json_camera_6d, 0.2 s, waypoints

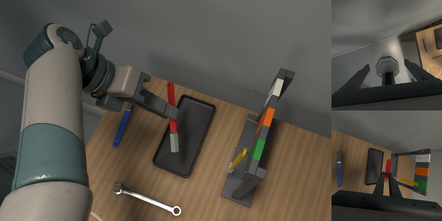R 5 4 624, 67 35 66, 69 4 -72, 15. L -455 -344 528, 3 42 91, 84 48 -25, 128. Camera 732, -3 -42 -91
{"right": {"position": [0.005, 0.004, 0.624], "rotation": [0.278, -0.937, 0.213, 0.689, 0.040, -0.723], "gripper": 0.015}, "left": {"position": [-0.455, -0.344, 0.528], "rotation": [0.542, -0.768, 0.342, 0.840, 0.482, -0.249], "gripper": 0.128}}

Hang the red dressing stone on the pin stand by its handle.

{"right": {"position": [0.034, 0.004, 0.622], "rotation": [0.591, -0.782, -0.196, 0.354, 0.470, -0.809], "gripper": 0.000}, "left": {"position": [-0.455, -0.344, 0.528], "rotation": [0.542, -0.768, 0.340, 0.840, 0.482, -0.250], "gripper": 0.128}}
